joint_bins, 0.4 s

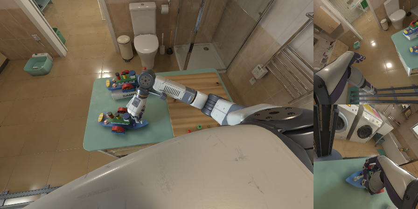R joints 31 26 -47 102 75 -90 -67, 390 -45 117, 0 0 -100, -51 86 0, 0, tips 17 41 105, 24 49 107, 6 44 68, -10 41 60, -22 40 54. L joints -49 78 99 113 95 -103 11, 338 506 531, 0 0 -100, -100 0 0, 96, tips 15 12 123, 21 -106 124, 4 -106 125, -13 -107 122, -28 -104 102. Torso joints 872. Base. Head -23 60. Camera 112 -26 706, 46 -19 -87, -39 -92 0

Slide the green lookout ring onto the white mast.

129 128 128 128 128 127 128 0 128 131 126 129 126 127 128 128 127 128 128 127 128 129 127 128 128 127 128 128 129 128 255 128 128 128 128 128 128 128 128 128 128 128 128 128 128 128 128 128 128 128 128 128
